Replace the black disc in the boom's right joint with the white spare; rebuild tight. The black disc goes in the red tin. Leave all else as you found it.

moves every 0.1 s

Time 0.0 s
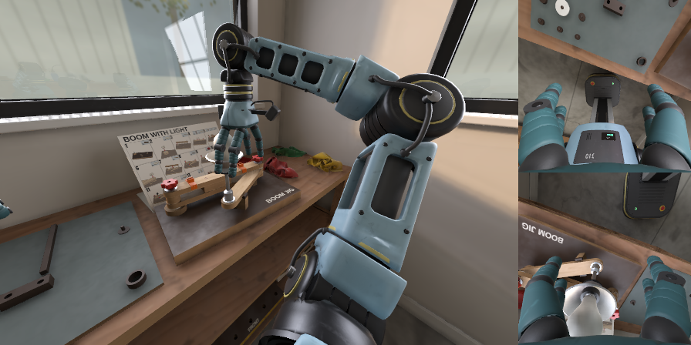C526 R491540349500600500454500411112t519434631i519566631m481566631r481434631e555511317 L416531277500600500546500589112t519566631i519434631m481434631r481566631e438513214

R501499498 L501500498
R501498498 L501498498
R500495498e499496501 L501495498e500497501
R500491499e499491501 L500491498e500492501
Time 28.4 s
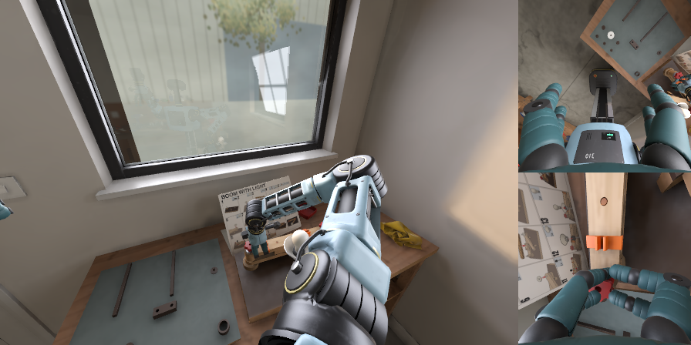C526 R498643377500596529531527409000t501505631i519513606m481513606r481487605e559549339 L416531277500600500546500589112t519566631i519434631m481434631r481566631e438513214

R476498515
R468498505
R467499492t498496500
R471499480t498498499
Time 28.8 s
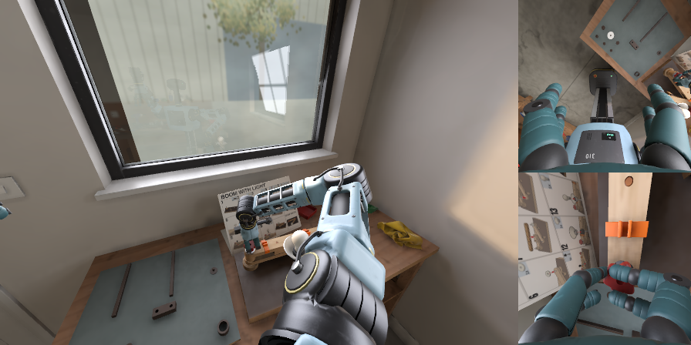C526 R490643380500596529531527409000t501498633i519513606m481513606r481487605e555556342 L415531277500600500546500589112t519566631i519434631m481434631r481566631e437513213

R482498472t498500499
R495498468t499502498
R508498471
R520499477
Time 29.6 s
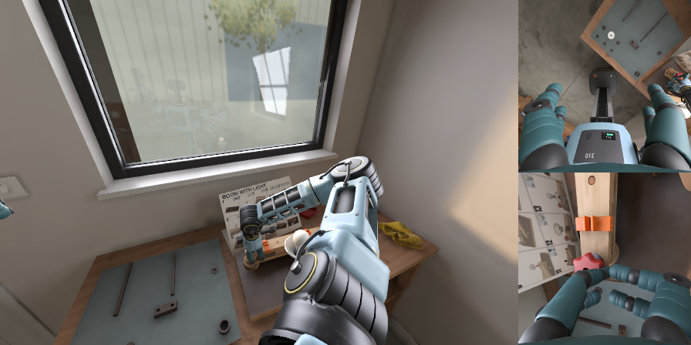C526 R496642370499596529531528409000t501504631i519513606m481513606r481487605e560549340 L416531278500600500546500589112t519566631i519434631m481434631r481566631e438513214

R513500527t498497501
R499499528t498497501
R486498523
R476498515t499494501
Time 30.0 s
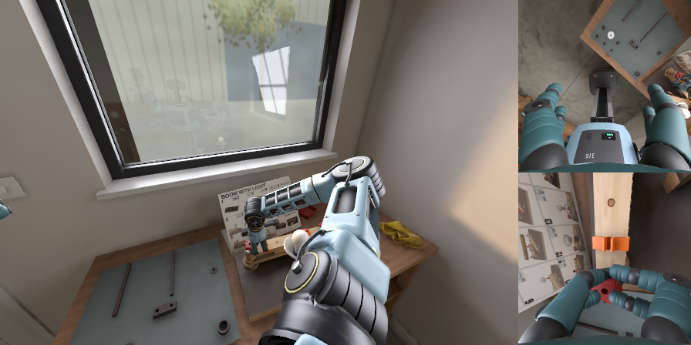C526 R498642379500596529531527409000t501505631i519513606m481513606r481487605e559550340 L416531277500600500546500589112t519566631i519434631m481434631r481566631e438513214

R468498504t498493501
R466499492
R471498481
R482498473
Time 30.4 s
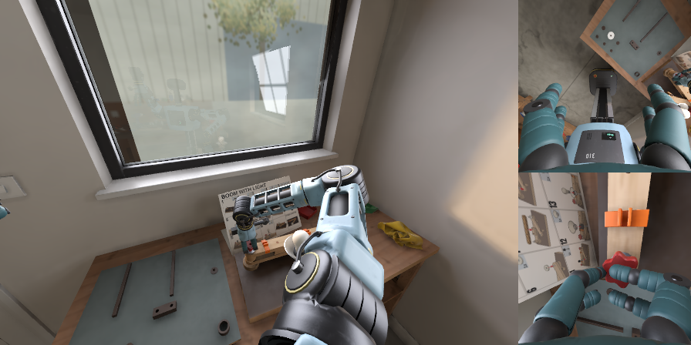C526 R488642378500596529531527409000t501497633i519513606m481513606r481487605e555557343 L415531277500600500546500589112t519566631i519434631m481434631r481566631e438513213

R488491473t499502499
R487479479t499502499
R486474487t500502499
R489481494
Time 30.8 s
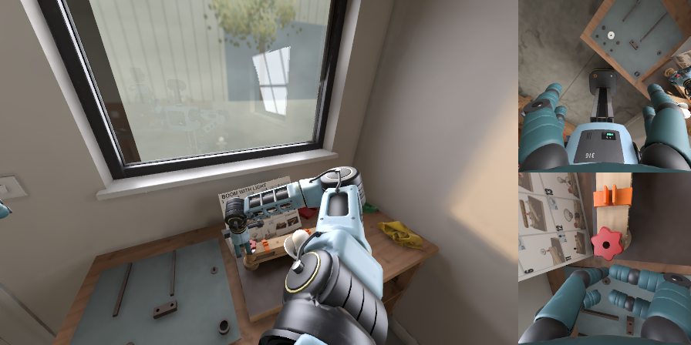C526 R483637372500596529531528409000t501499633i519513606m481513606r481487605e554558344 L416531277500600500546500589112t519566631i519434631m481434631r481566631e438513214

hold
hold
hold
hold
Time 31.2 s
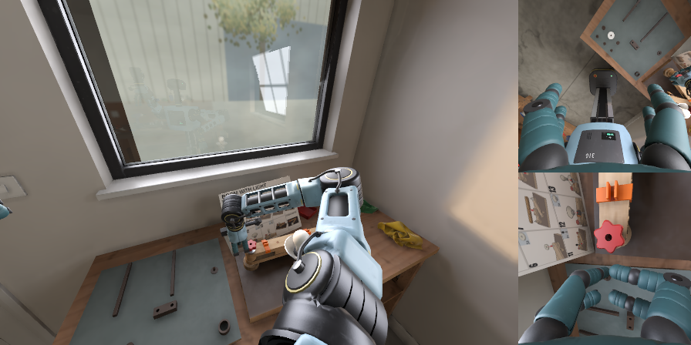C526 R482635371500596529531528409000t501500632i519513606m481513606r481487605e554558344 L416531277500600500546500589112t519566631i519434631m481434631r481566631e438513214

hold
R501499498
R511499504
R531500514
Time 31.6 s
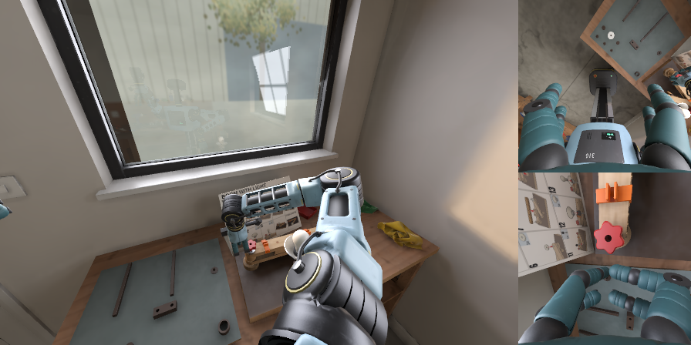C526 R482635371500596529531528409000t501500632i519513606m481513606r481487605e554557343 L416531277500600500546500589112t519566631i519434631m481434631r481566631e438513214

R549500523
R559499527
R563499527e523469478
R563499527
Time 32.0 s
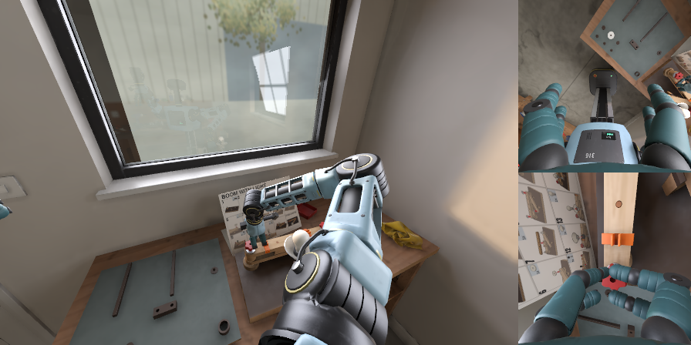C526 R500636380499596529531528409000t501500632i519513606m481513606r481487605e562546337 L416531277500600500546500589112t519566631i519434631m481434631r481566631e438513214

R563499526
R564499525
R565499523
R566499520
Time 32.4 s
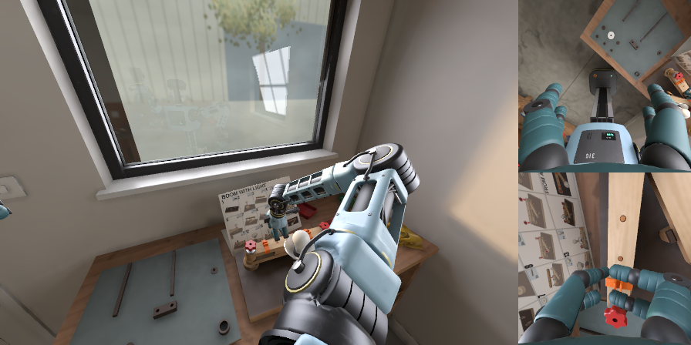C526 R521636389499596529531527409000t501500632i519513606m481513606r481487605e567539330 L416531277500600500546500589112t519566631i519434631m481434631r481566631e438513213

R567499518
R567500516e513499486
R567500515e514504487
R568500514e515508487
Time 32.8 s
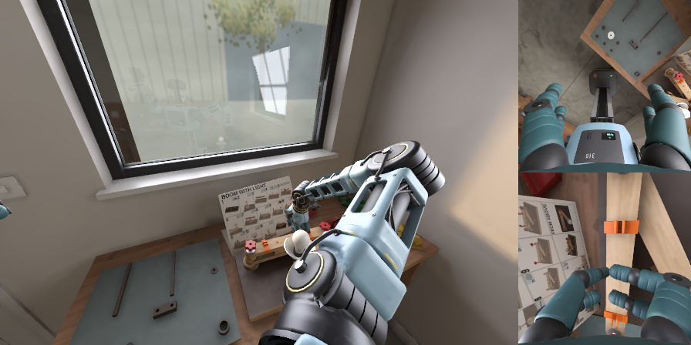C526 R543636396499596529531528409000t501500632i519513606m481513606r481487605e572537325 L416531277500600500546500589112t519566631i519434631m481434631r481566631e438513214

R568499513
R568499512
R556500508
R535500504
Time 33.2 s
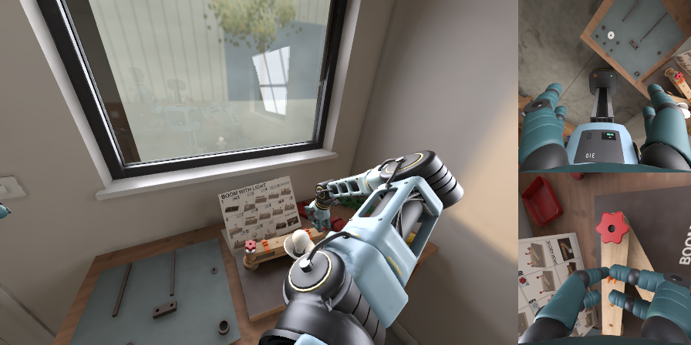C526 R565636400499596529531528409000t501500632i519513606m481513606r481487605e576541321 L416531277500600500546500589112t519566631i519434631m481434631r481566631e438513214

hold
hold
hold
hold
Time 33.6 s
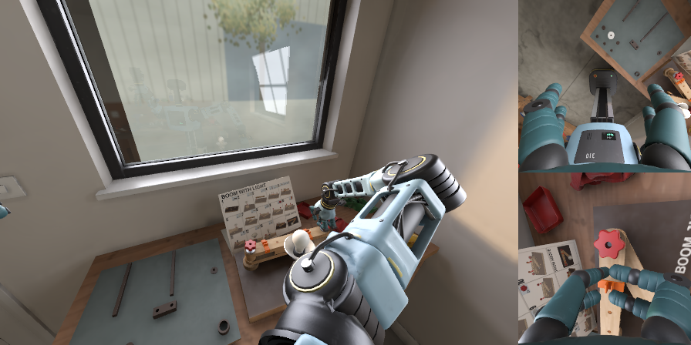C526 R569636401500596529531528409000t501500632i519513606m481513606r481487605e577542320 L415531277500600500546500589112t519566631i519434631m481434631r481566631e438513214

R501504498
R502509498
R503516499
R505520498
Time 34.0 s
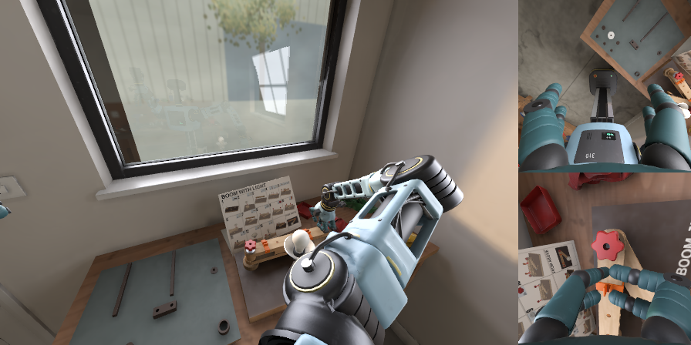C526 R570639401500596529531528409000t501500632i519513606m481513606r481487605e577543322 L416531277500600500546500589112t519566631i519434631m481434631r481566631e438513214

R511516492
R518508486
R526501487
R532500492t500501500
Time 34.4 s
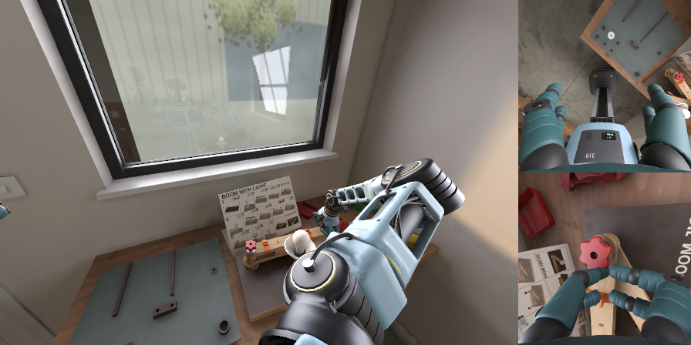C526 R575643398500596529531528409000t501501632i519513606m481513606r481487605e579544320 L416531277500600500546500589112t519566631i519434631m481434631r481566631e438513214

R533500505
R529500516
R518500525
R505499528t500497502e493522516
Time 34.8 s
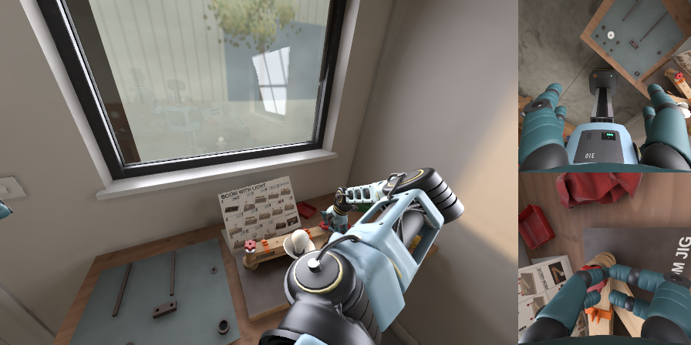C526 R583643402499596529531528409000t501503631i519513606m481513606r481487605e578549321 L416531278500600500546500589112t519566631i519434631m481434631r481566631e437513214

R491498525t500496502e490517519
R480498519
R472498509t499496501
R468499499t498496500
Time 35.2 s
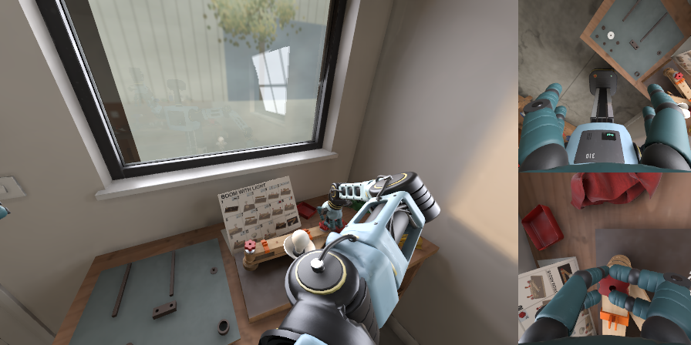C526 R580643409500596529531527409000t503499634i519513606m481513606r481487605e575553326 L415531277500600500546500589112t519566631i519434631m481434631r481566631e437513213

R470499487
R475498477t498501499
R488498471
R500498469t499503499
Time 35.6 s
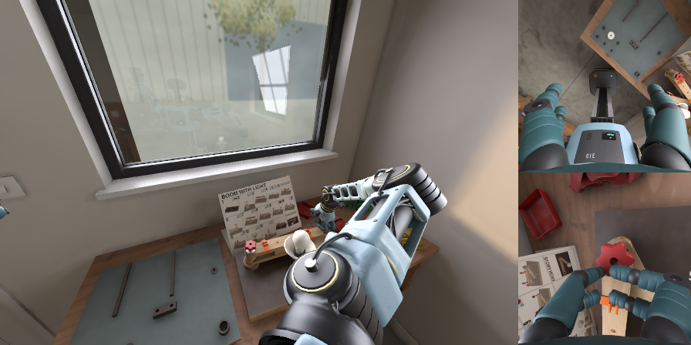C526 R572643404500596529531528409002t501495634i519513606m481513606r481487605e576547324 L415531277500600500546500589112t519566631i519434631m481434631r481566631e438513213

R514499474t499505498
R524499481
R532499492t500507497
R535500504
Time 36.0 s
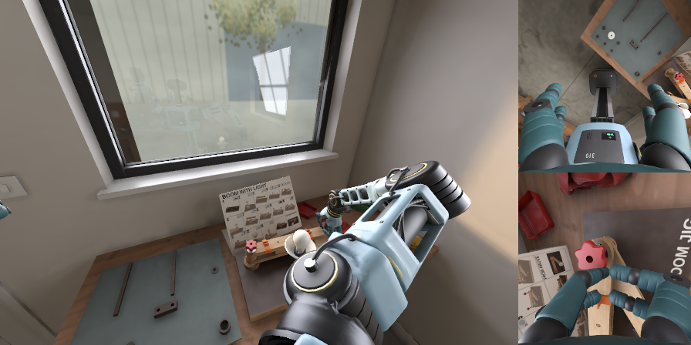C526 R577643397500596529531528409000t501501632i519513606m481513606r481487605e580545320 L416531277500600500546500589112t519566631i519434631m481434631r481566631e439513214

R529500516t499502499
R519500525
R504499527t499498500
R491498526t499498500
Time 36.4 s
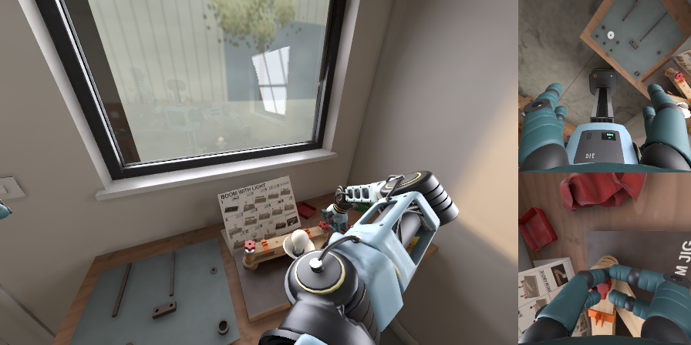C526 R584643404499596529531527409000t501506630i519513606m481513606r481487605e578551322 L415531277500600500546500589112t519566631i519434631m481434631r481566631e437513214

R479498520e489509516
R471498511t499495502
R466498499t498494502
R467499486t497495501
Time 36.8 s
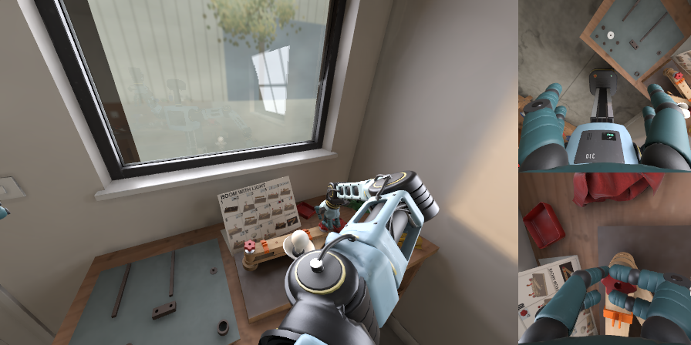C526 R577643409500596529531528409000t502499633i519513606m481513606r481487605e575552325 L415531277500600500546500589112t519566631i519434631m481434631r481566631e437513213

R475498476
R487498470
R502499470t499503498
R514499474
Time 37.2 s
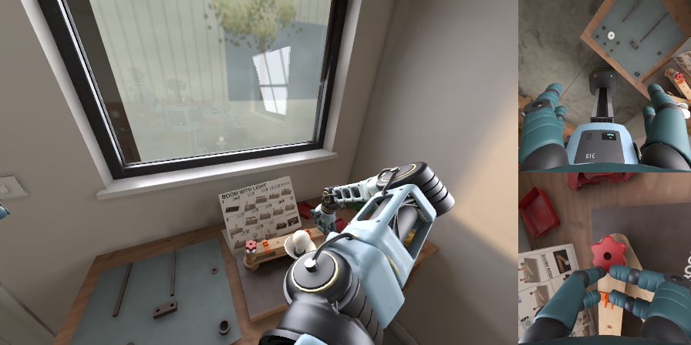C526 R572643401500596530531528409001t501496634i519513606m481513606r481487605e578546322 L416531277500600500546500589112t519566631i519434631m481434631r481566631e438513213

R524499482t499505498
R532499492
R534500505t499503498
R529501516t499501499
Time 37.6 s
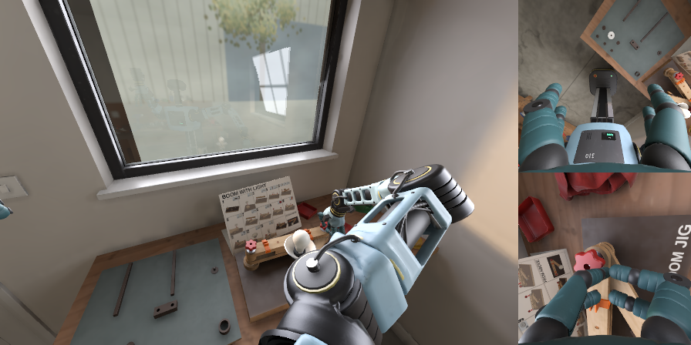C526 R580642398500596529531528409000t501503631i519513606m481513606r481487605e580546319 L416531277500600500546500589112t519566631i519434631m481434631r481566631e438513214

R518500524t499499500
R506499528
R491498526t499496501e489516519
R480498520
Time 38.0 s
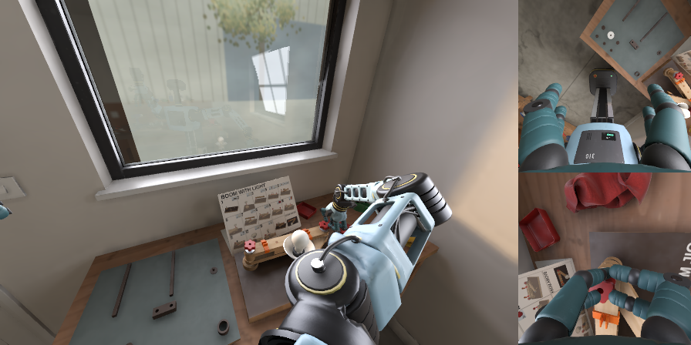C526 R584643405499596528531527409000t501505631i519513606m481513606r481487605e577552323 L415531277500600500546500589112t519566631i519434631m481434631r481566631e437513214

R471498510t498495502
R467498499t498496501
R468499486t498498500
R475498477t498500499
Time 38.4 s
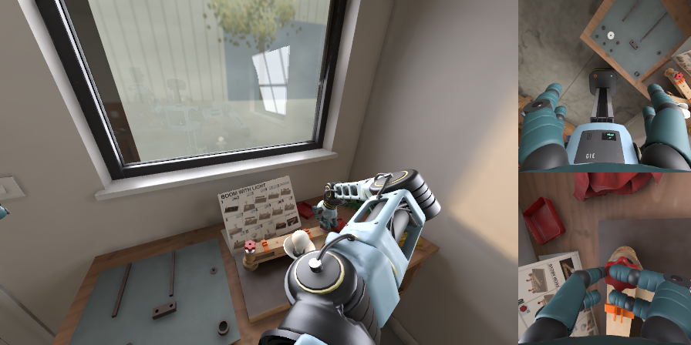C526 R575643408500596529531528409000t501497634i519513606m481513606r481487605e575551325 L415531277500600500546500589112t519566631i519434631m481434631r481566631e437513213

R488498471t499502499
R501498470t499503498
R514499474t499504498
R524499481t499505498
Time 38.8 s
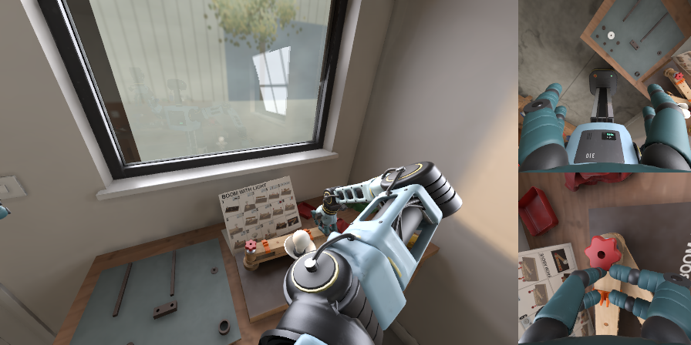C526 R573642399500596529531528409001t501496634i519513606m481513606r481487605e579545320 L416531277500600500546500589112t519566631i519434631m481434631r481566631e438513213

R532499492t499506497
R535500504t499504498
R529501517
R519500525e496523513
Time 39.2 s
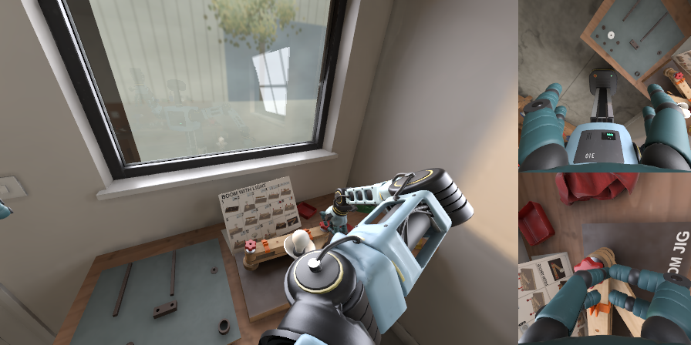C526 R582642400499596529531528409000t501504631i519513606m481513606r481487605e580548319 L416531278500600500546500589112t519566631i519434631m481434631r481566631e438513214

R504499527t499497500
R491498526t498496501
R479498519
R471498511t498496501
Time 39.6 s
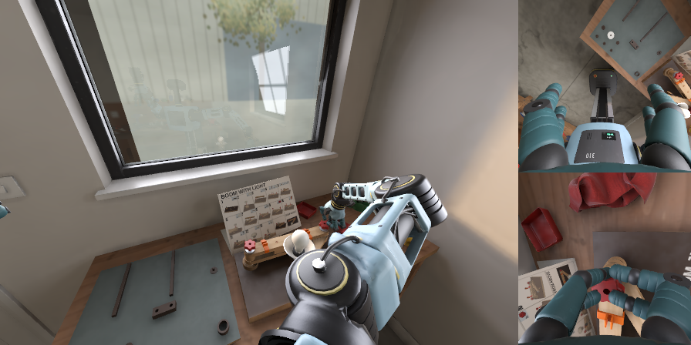C526 R582642408500596529531527409000t501503631i519513606m481513606r481487605e577553324 L415531277500600500546500589112t519566631i519434631m481434631r481566631e437513214

R467498498t498496501
R467498487t498498500
R476498476
R485496471t499502499
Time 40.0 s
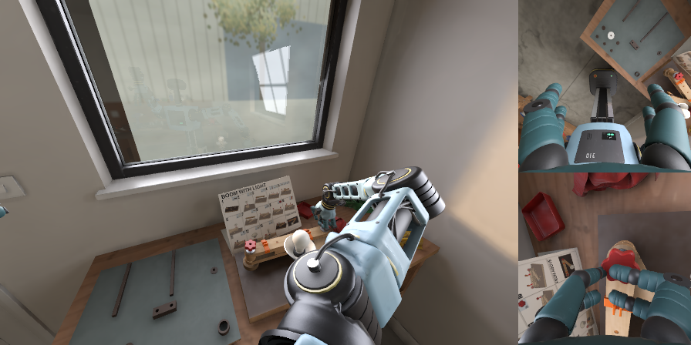C526 R573642407500596529531528409000t501497633i519513606m481513606r481487605e576549324 L415531277500600500546500589112t519566631i519434631m481434631r481566631e438513213

R488485475e508485485
R488475484498500501500t499503498e505485487
R499476497491500500500t500502499e499498501
R513484506484500500500
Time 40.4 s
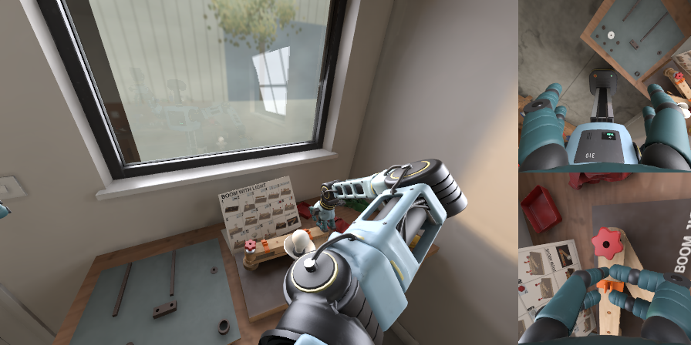C526 R569636400500596527531525408000t501500632i519513606m481513606r481487605e578544320 L416531277500600500546500589112t519566631i519434631m481434631r481566631e438513214

R525492512478500500500
R527496513477500500500
R520497509483499500500
hold
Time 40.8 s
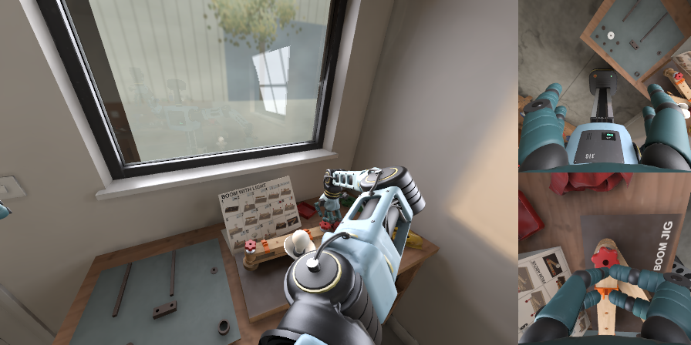C526 R577635404500600503531502405000t501501632i519513606m481513606r481487605e571552330 L416531277500600500546500589112t519566631i519434631m481434631r481566631e438513213

hold
hold
hold
hold
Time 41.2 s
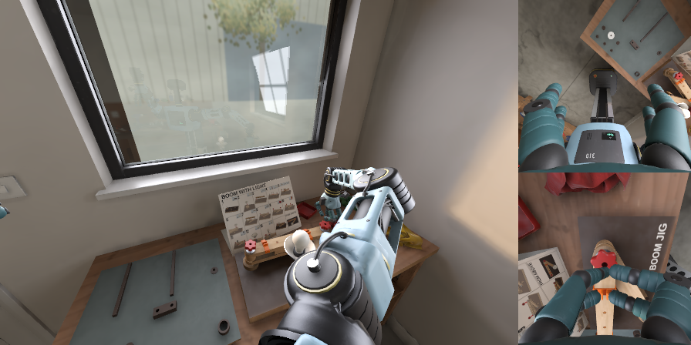C526 R578634404500600500532500405000t501501632i519513606m481513606r481487605e570553332 L415531277500600500546500589112t519566631i519434631m481434631r481566631e438513214

Rt501496502i500502503m500502503r500498503
Rt505480506i500512515m500512515r500488515
Rt511458506i500531525m500532525r500468525
Rt514445499i500543522m500544522r500456522
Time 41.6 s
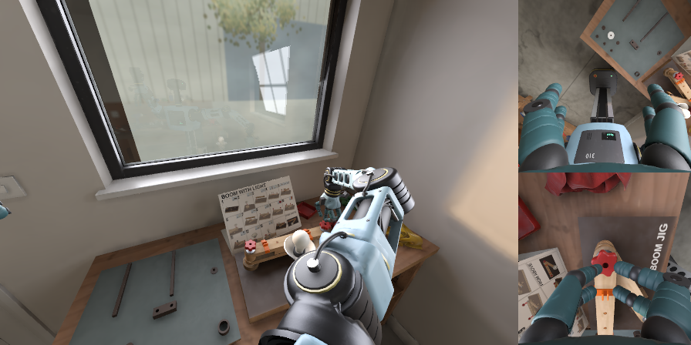C526 R578634404500600500532500405026t506482638i519524620m481523619r481477619e570553332 L415531277500600500546500589112t519566631i519434631m481434631r481566631e438513213

Rt512454494i500538513m500539513r500461513
Rt507472492i500524503m500524503
Rt504488495i500515499m500514499r500486499
hold
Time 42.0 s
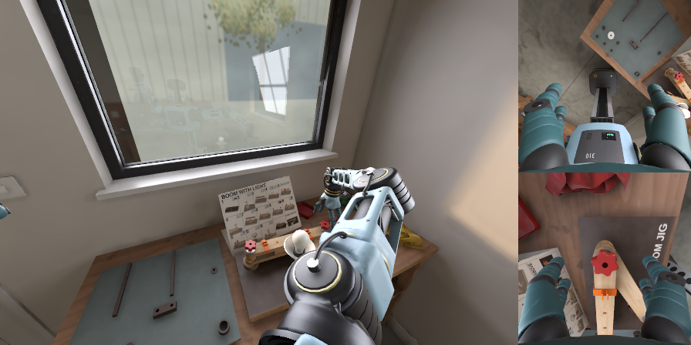C526 R578634404500600500532500405109t518436632i519561632m481562632r481438632e570553332 L415531277500600500546500589112t519566631i519434631m481434631r481566631e438513214

hold
R500499498500506500500t500505500i500496500m500496500r500504500
R500499498500512500500i500495500r500505500
R500500498500517500500t500505500r500505500
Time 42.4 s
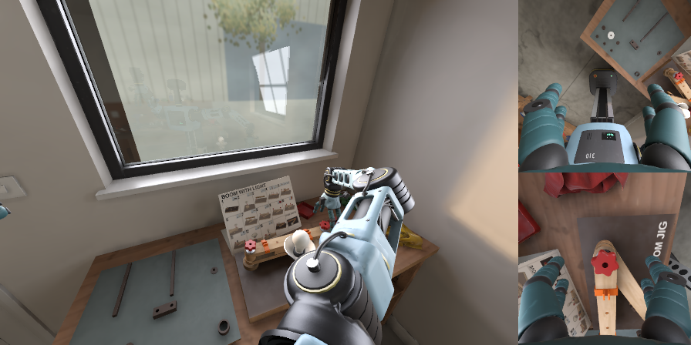C526 R578634404500600500526500404107t519439631i519562631m481562632r481438631e570553332 L415531277500600500546500589112t519566631i519434631m481434631r481566631e438513213

R500500498500518500500t500505500i500496500m500496500r500504500
R501500498500519500500t500505500i500496500m500496500r500504500
R500500498501520500500t500505500i500496500r500504500
R500501498501522500500t500505500i500496500m500497500r500504500
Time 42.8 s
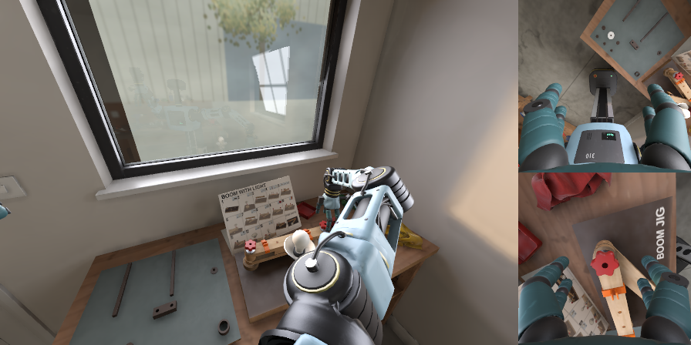C526 R578635404500600500504500400097t519445631i519558631m481557632r481443631e569553332 L415531277500600500546500589112t519566631i519434631m481434631r481566631e438513213

R500501498500523500500t500505500i500496500m500497500r500504500
R501501498500524500500t500505500i500496500m500497500r500504500
R500501499500524500500t500505500i500496500m500497500r500504500
R500501498500524500500t500505500i500496500m500497500r500504500
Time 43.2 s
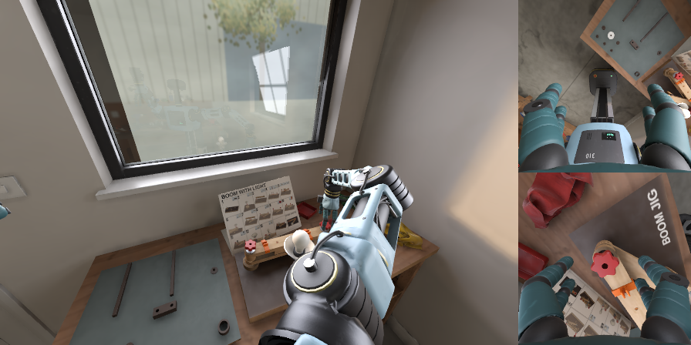C526 R578635404500600500477500403086t519451631i519553631m481554632r481448631e569552333 L415531277500600500546500589112t519566631i519434631m481434631r481566631e438513213

R500500498500524500500t500505500i500496500m500497500r500504500
R500500498500524500500t500505500i500496500m500497500r500504500
R500500498500524500500t500505500i500496500m500497500r500504500e499503501
R500501498500524500500t500505500i500496500m500497500r500504500
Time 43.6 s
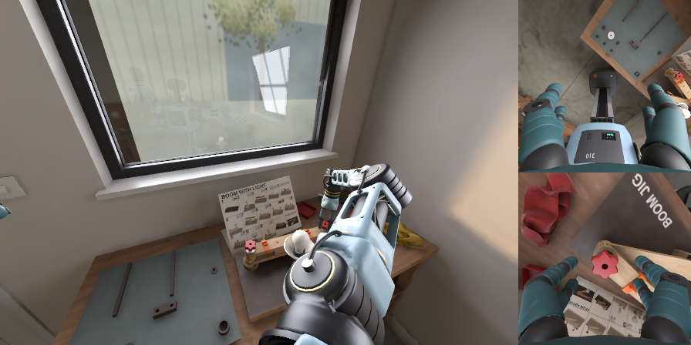C526 R578636404500600500451500413076t519457631i519549631m481551632r481452631e568552333 L415531277500600500546500589112t519566631i519434631m481434631r481566631e438513213

R500502499500523500500t500505500i500496500m500497500r500504500
R500502499500522500500t500505500i500496500m500497500r500504500
R501503498500520500500t500505500i500496500m500497500r500504500
R501503498501519500500t500505500i500496500m500496500r500504500
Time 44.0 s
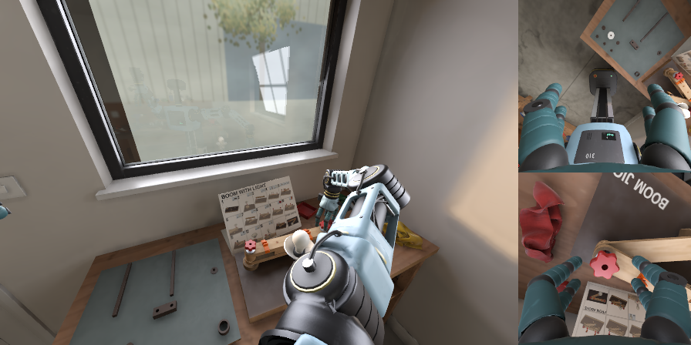C526 R578637404500600500430500429066t519463631i519545631m481548632r481456631e568552334 L415531277500600500546500589112t519566631i519434631m481434631r481566631e438513213

R501503498501518500500t500505500i500496500r500504500
R500504498500515500500t500505500i500496500m500497500r500504500
R500505498500511500500t500505500i500496500m500496500r500504500
R500506498t500505500i500496500r500505500
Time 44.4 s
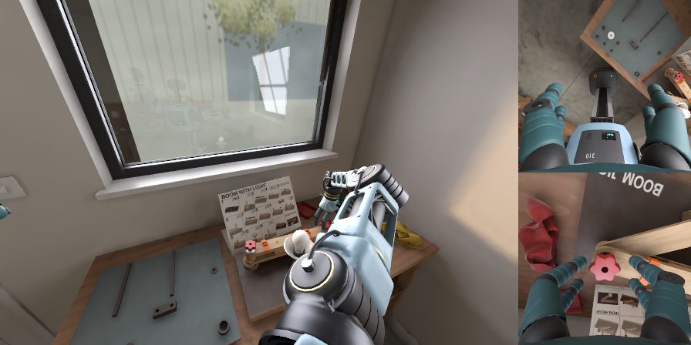C526 R578639404500600500418500443055t519469631i519540631m481544632r481460631e567553334 L415531277500600500546500589112t519566631i519434631m481434631r481566631e438513213

R500507499500503500500t500505500i500496500m500496500r500505500
R500507499t500505500i500495500m500496500r500505500
R500507498t500505500i500495500m500496500r500505500
R500505498t500505500i500495500m500496500r500505500
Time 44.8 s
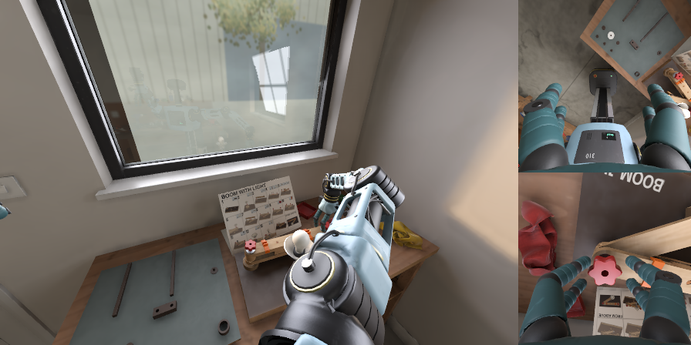C526 R578641404500600500416500445045t519475631i519535631m481540632r481466631e566554335 L415531277500600500546500589112t519566631i519434631m481434631r481566631e438513213

Rt500505500i500495500m500496500r500505500
Rt500505500i500495500m500495500r500505500
Rt500505500i500495500r500505500
Rt500505500i500494500m500495500r500506500
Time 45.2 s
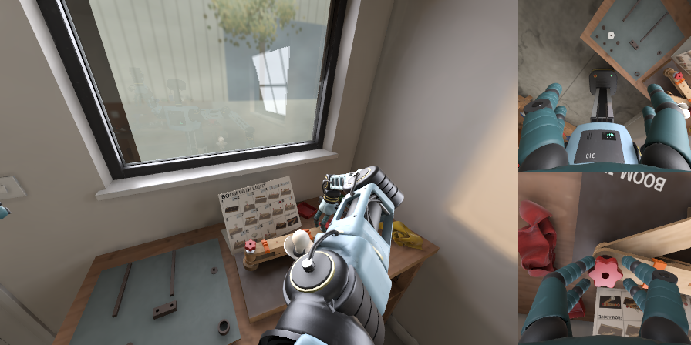C526 R578642404500600500416500445034t519480631i519530631m481535632r481471631e566554335 L415531277500600500546500589112t519566631i519434631m481434631r481566631e438513213

Rt500499500i500494500m500495500r500506500
Rt500499500i500494500m500495500r500506500
R500499499500498500500i500494500m500494500r500506500
R500499498500489500500i500499500m500494500r500503500
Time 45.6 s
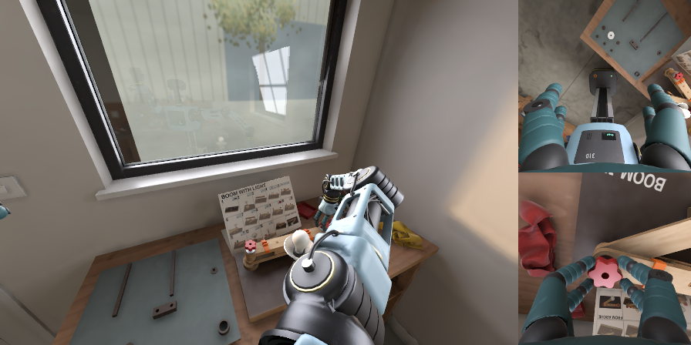C526 R578642404500600500417500445028t519480632i519525632m481530632r481477632e566554335 L415531277500600500546500589112t519566631i519434631m481434631r481566631e438513213

R500499498500476500500m500494499r500501499
R500499498500459500500m500494499r500500499
R500499498500445500500i500499499m500494499
R500499498500437501500m500495500e503506497
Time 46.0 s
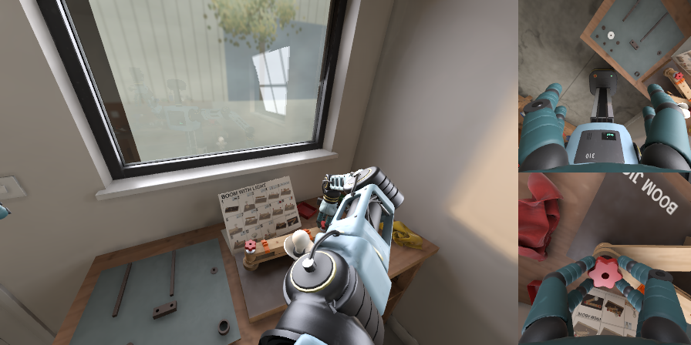C526 R578642404500600500445500417029t519480632i519525632m481523631r481476631e567555335 L415531277500600500546500589112t519566631i519434631m481434631r481566631e438513213

R500499499500435501500m500496500
R501498499501443501500m500496501
R501497498501455500500t500502499i500497499m500498499r500502499
R500491498501472500500t500506498i500492498m500494498r500508498
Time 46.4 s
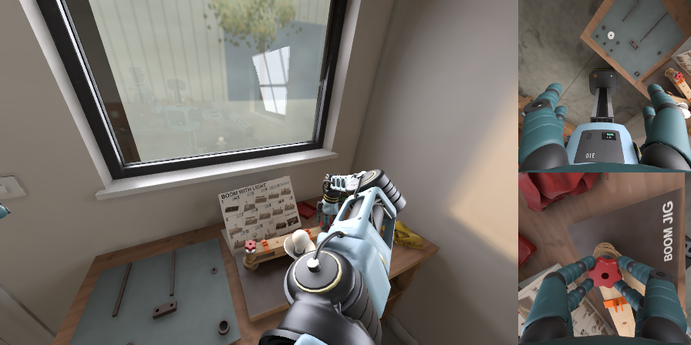C526 R578642404500600500509500400028t519480631i519525631m481521632r481476631e568556334 L415531277500600500546500589112t519566631i519434631m481434631r481566631e438513214

R500485498t500509497i500487497m500489496r500513497
R500481498t500509497i500486496m500487495r500514496
R500481498500499500500
R500485498
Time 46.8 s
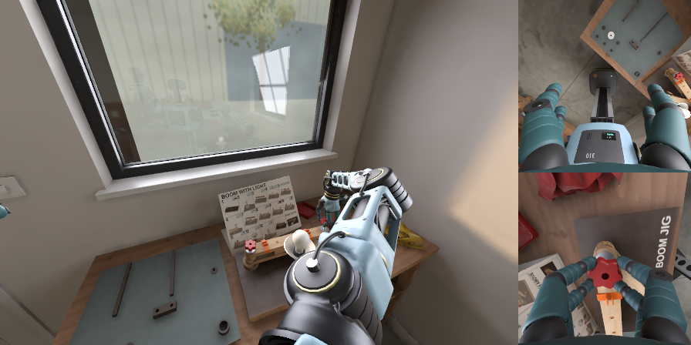C526 R578638404500600500521500402025t519483631i519524631m481520631r481478631e569553332 L415531277500600500546500589112t519566631i519434631m481434631r481566631e438513214

Rm500488496
hold
hold
hold
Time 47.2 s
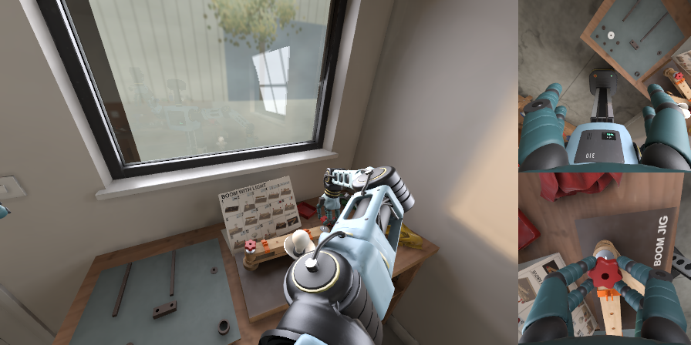C526 R578635404500600500521500402025t519483631i519524631m481519630r481478631e570553332 L415531277500600500546500589112t519566631i519434631m481434631r481566631e438513214

R485496493500506500500
R468494488500512500500e506489491
R448492482500520500500
R435492478500524500500
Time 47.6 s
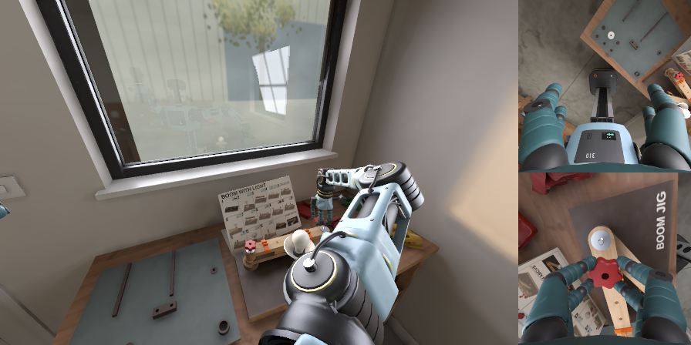C526 R566633400500600500506500400025t519483631i519524631m481519630r481478631e571549330 L415531277500600500546500589112t519566631i519434631m481434631r481566631e438513214

R426494476500527500500
R423497475500528501500
R422498475500529501500e492495506
R422499474499529501500
